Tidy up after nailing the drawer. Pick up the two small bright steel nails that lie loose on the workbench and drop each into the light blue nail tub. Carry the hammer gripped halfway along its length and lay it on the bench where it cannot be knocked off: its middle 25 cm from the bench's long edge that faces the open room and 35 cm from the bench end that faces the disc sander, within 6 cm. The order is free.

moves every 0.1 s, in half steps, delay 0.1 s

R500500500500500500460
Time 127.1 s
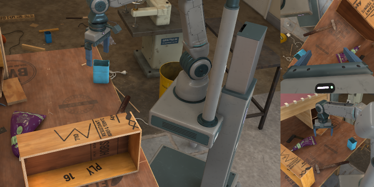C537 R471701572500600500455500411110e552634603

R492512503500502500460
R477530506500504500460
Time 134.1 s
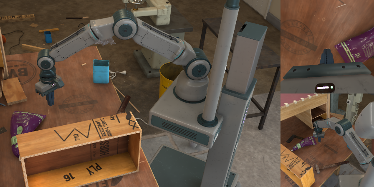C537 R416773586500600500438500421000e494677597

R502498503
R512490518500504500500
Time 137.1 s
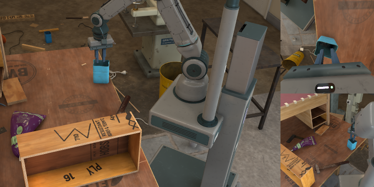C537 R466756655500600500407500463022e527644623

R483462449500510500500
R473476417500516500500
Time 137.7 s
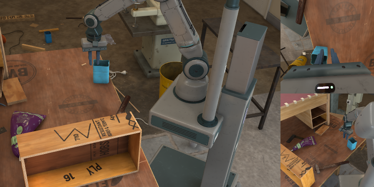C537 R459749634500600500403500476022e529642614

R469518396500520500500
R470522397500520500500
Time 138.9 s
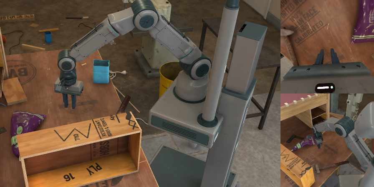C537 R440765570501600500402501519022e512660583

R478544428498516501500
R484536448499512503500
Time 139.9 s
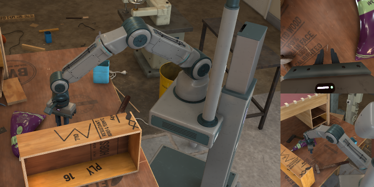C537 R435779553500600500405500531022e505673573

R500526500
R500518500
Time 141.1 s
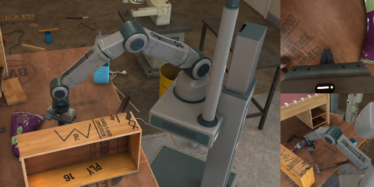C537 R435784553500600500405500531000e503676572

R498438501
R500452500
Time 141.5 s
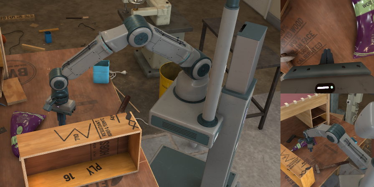C537 R435773553500600499405500531000e507671573

R500500500
hold
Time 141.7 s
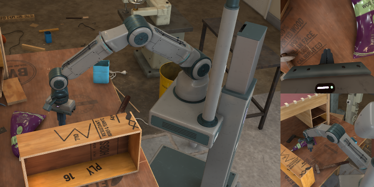C537 R434773553500600500405500531000e507670573

R503494512
R509490532
R518480560
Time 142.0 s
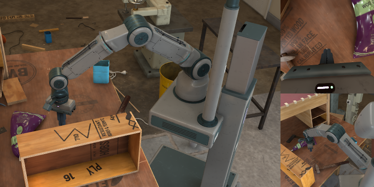C537 R435773553500600500405500531000e507670574

R526474581
R530468595
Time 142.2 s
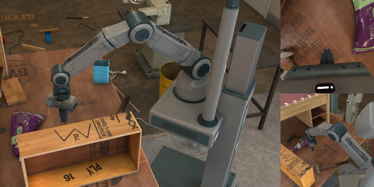C537 R436771560500600500405500531000e509666577

R531466600502500499500
R532466601
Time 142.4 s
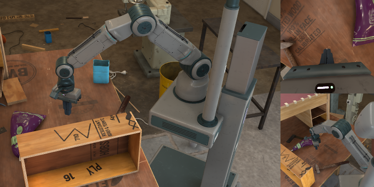C537 R439768569500600499405500531000e511661582

R532468601
R532468601
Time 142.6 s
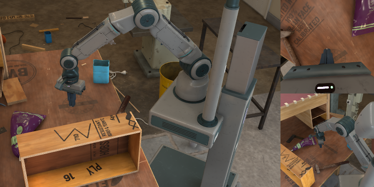C537 R443764580500600500405500531000e514656587

R531466600
R531466600
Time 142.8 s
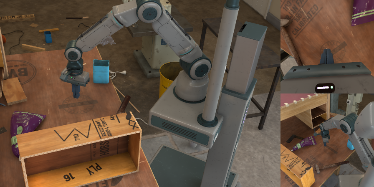C537 R446761591500600500405500531000e517652592

R532468601
R532468601
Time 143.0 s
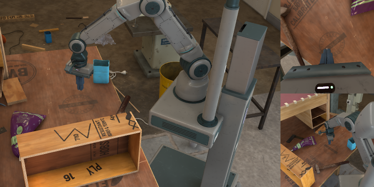C537 R449758601500600500405500531000e520649597

R532468601
R532470601
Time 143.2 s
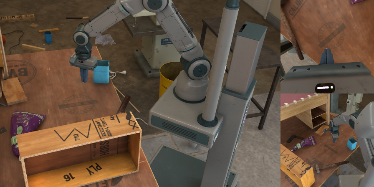C537 R453754612500600500405500531000e524646602

R532474601
R533480603
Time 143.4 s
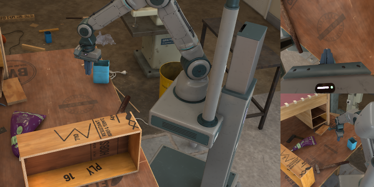C537 R456751622500600500405500531000e526644606

R531486604
R531498604
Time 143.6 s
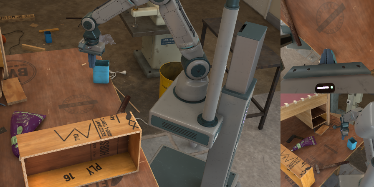C537 R459749633500600500405500531000e529643610

R531512600
R526528579
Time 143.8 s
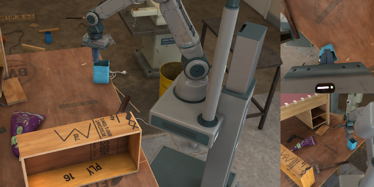C537 R462748641500600500405500531000e529642614

R516542545
R507540517
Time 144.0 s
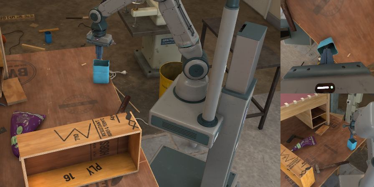C537 R466751653500600500405500531000e528643618

R501522504
hold
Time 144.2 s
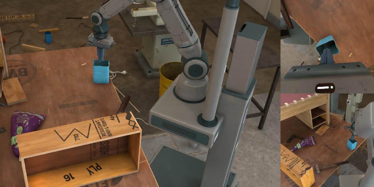C537 R466756655501600500405501531000e526645619

hold
hold
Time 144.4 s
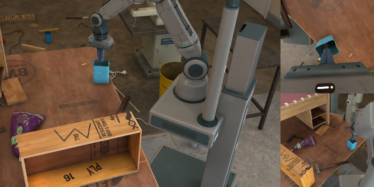C537 R466756655500600500405500531000e525645619

R502500499500500500522
hold
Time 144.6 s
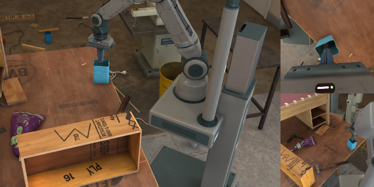C537 R466756655500600500405500531000e525645619

hold
hold
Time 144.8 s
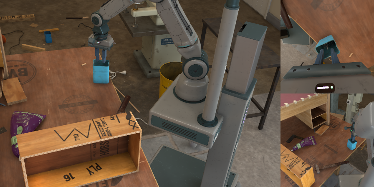C537 R466756655500600500405500531022e526645619

R501488494500500500537
R503466486498500501500
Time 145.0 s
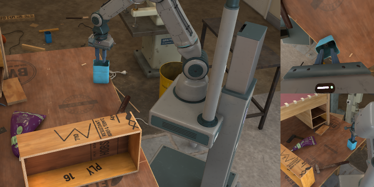C537 R466756655500600500405500531037e526645619

R512458461491500504500
R525470423478500507500
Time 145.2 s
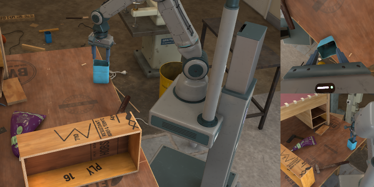C537 R467752653500600499405500531059e528643618

R535488395471498507500
R537498383468498509500
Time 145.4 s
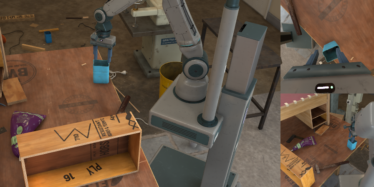C537 R470750643497599490405500531059e533641617

R537506383468498509500
R539514385468498509500
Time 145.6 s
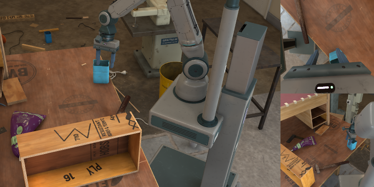C537 R474750631494598479404500530059e539638617

R537522386470496508500
R537526386470498508500
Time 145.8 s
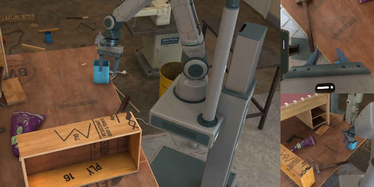C537 R478751619491594468404500529059e542637616

R536530389468498509500
R538534391468498509500
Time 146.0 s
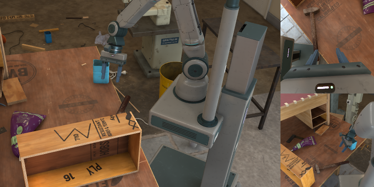C537 R482754607488590459404500528059e544636616

R535542395468498509500
R533552398467498508500
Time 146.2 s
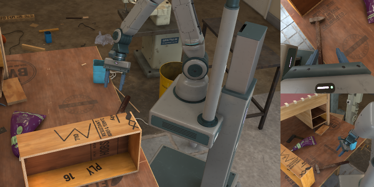C537 R484757599486586451404500527059e543636616

R528556416471498507500e426532508
R523552437476498507500
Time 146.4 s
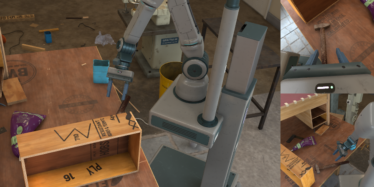C537 R489764586484578439403500526059e538638617

R514536459484498506500
R506518484492500503500
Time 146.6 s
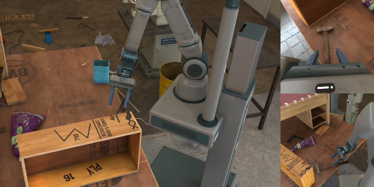C537 R491769580483572433403500525059e530642618

hold
R500500500
